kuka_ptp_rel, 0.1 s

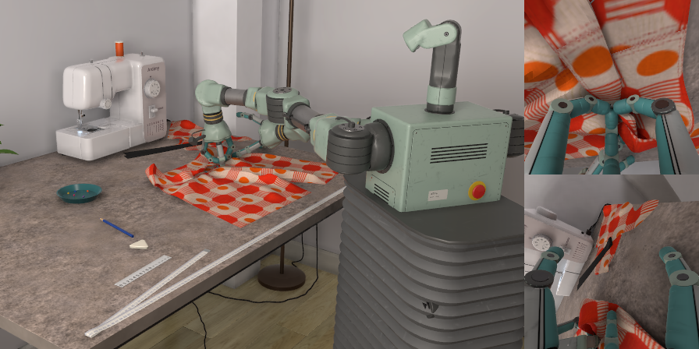R joints 78 -16 -84 33 -156 24 42, 765 233 50, 78 53 -32, -27 -18 -95, 142, tips 0 -82 147, 71 41 147, -70 41 148. L joints 94 -1 99 41 58 109 -23, 665 345 3, 9 -19 -98, 62 78 -9, 3, tips 0 12 132, 9 -6 132, -5 -3 132. Torso joints 152. Camera -1222 874 655, 89 -31 -33, -33 -95 2

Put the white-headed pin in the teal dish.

R: PTP_REL {A1 0.04, A2 -0.07, A3 -0.04, A4 -0.22, A5 0.29, A6 -0.15, A7 -0.17}
L: PTP_REL {A1 0.81, A2 -1.04, A3 0.07, A4 3.45, A5 -1.50, A6 0.43, A7 -3.24}
L: GRIP(0.0)
